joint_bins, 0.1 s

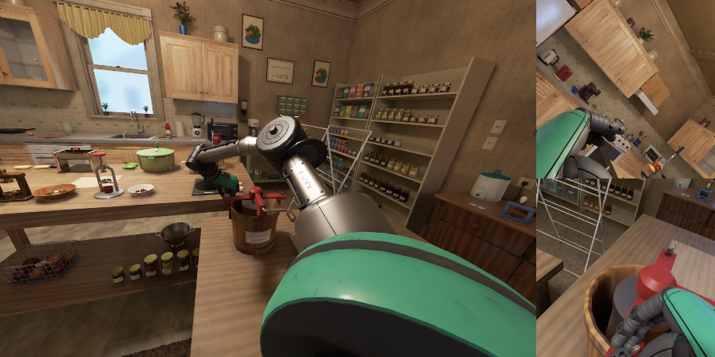R joints -49 137 23 63 91 -81 144, 544 -587 1058, 31 -23 -92, -62 -78 -1, 12, tips 15 31 124, 23 56 125, 7 59 125, -10 42 56, -22 42 51. L joints 17 -5 13 135 13 -45 67, 530 255 1244, 83 -54 9, -51 -82 -25, 96, tips 15 12 123, 21 -106 124, 4 -106 125, -13 -107 122, -28 -104 102. Torso joints 284. Base. Head -60 18. Camera 80 -81 1387, 45 -82 -35, -86 -50 7

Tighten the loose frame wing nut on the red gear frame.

134 125 126 136 123 131 126 33 128 126 128 128 129 128 128 130 128 128 127 128 128 128 128 128 128 128 128 128 128 128 255 128 128 128 128 128 128 128 128 128 128 128 128 128 128 128 128 128 128 128 128 128
